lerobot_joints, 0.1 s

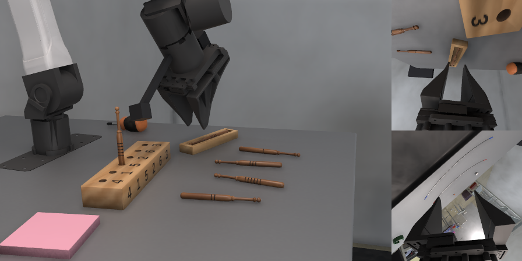R joints -32 -13 125 49 49 -13, 319 -338 117, 57 42 -71, 3 85 53, 75. L joints -4 -12 134 45 123 64, 294 377 49, 15 55 -82, -96 29 2, 31. Camera 593 -291 233, -39 88 -26, 92 40 -4
{"right_j1.pos": -32.0, "right_j2.pos": -13.5, "right_j3.pos": 124.9, "right_j4.pos": 48.6, "right_j5.pos": 49.0, "right_j6.pos": -12.8, "right_grip.pos": 100, "left_j1.pos": -4.5, "left_j2.pos": -12.3, "left_j3.pos": 133.9, "left_j4.pos": 45.2, "left_j5.pos": 122.7, "left_j6.pos": 64.1, "left_grip.pos": 42}

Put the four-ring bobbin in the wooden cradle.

{"right_j1.pos": -32.0, "right_j2.pos": -13.5, "right_j3.pos": 124.9, "right_j4.pos": 48.6, "right_j5.pos": 49.0, "right_j6.pos": -12.8, "right_grip.pos": 100, "left_j1.pos": -2.5, "left_j2.pos": -13.5, "left_j3.pos": 129.7, "left_j4.pos": 51.4, "left_j5.pos": 122.9, "left_j6.pos": 66.1, "left_grip.pos": 80}
